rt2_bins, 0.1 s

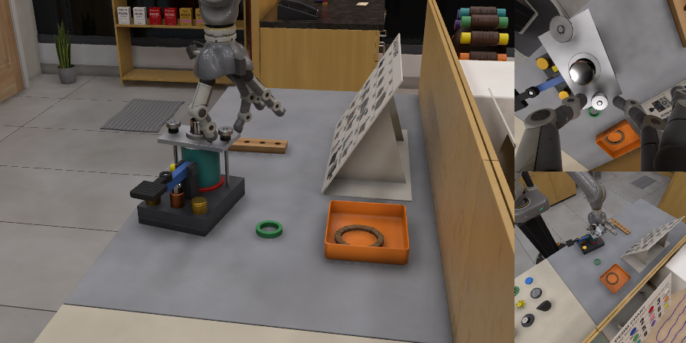R 591 264 177, 1 2 -100, 67 74 2, 45, tips 0 -35 176, 30 119 162, 0 33 178, -30 121 160. Base. Camera 812 -893 625, -12 90 -42, 99 13 -2

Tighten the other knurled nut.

0 128 128 134 128 128 128 179 128 128 128 128 129 128 128 128 128 128 128 128 128 128 128
